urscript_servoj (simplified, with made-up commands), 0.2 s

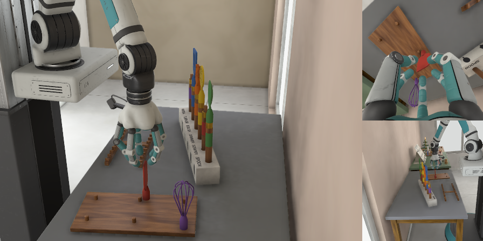R joints 36 20 127 0 33 -47, 395 -240 138, 0 0 -100, 98 19 0, 44, tips 0 -30 146, 28 -9 146, 17 24 146, -18 24 147, -28 -9 146. Torso joints 663. Base. Camera 723 -1165 669, -22 89 -41, 97 24 0
servoj([0.6241, 0.3533, 2.2124, 0.0041, 0.5745, -0.8161])
rq_move(185)
set_thumb([0.000, -0.030, 0.146])
set_index([0.028, -0.009, 0.146])
set_middle([0.017, 0.024, 0.146])
set_ring([-0.018, 0.024, 0.147])
set_little([-0.028, -0.009, 0.146])
set_torso([0.663])
set_base([0.000, 0.000, 0.0000])

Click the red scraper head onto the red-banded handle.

servoj([0.6233, 0.4159, 2.2133, 0.0046, 0.5099, -0.8156])
rq_move(184)
set_index([0.028, -0.009, 0.147])
set_middle([0.017, 0.024, 0.147])
set_ring([-0.017, 0.025, 0.146])
set_little([-0.029, -0.009, 0.146])
set_base([0.000, 0.000, -0.0001])
